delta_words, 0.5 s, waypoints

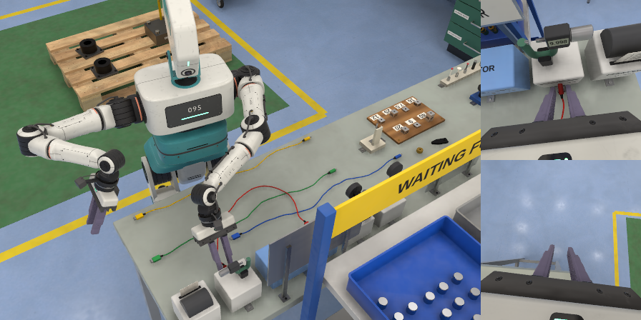R -482 1276 970, -37 91 -21, -49 0 87, 34. L -63 1361 872, 22 91 -36, -85 0 -53, 26. Base. Camera 1412, -1 71 70, 100 1 0

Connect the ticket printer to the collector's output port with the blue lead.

R right 0 L right 1 up 24 away 16 ccw 2 open 4 B500500500
